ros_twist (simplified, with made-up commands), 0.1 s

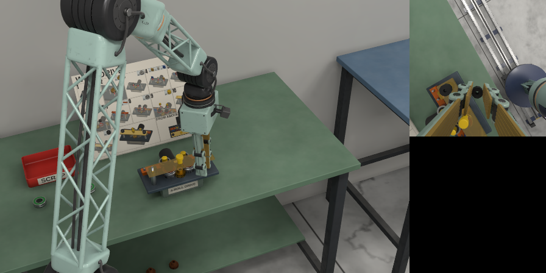R 383 -437 143, 0 -1 -100, -80 61 0, 26. Base. Camera -893 1 1298, 75 -26 -61, -36 -93 -4

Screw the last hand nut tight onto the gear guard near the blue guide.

twist: {linear: {x: 0.035, y: 0.057, z: 0.087}, angular: {x: 0.02, y: 0.00, z: 1.15}}
gripper: {position: 0.000}
cmd_vel: {linear: {x: 0.000, y: 0.000}, angular: {z: 0.00}}
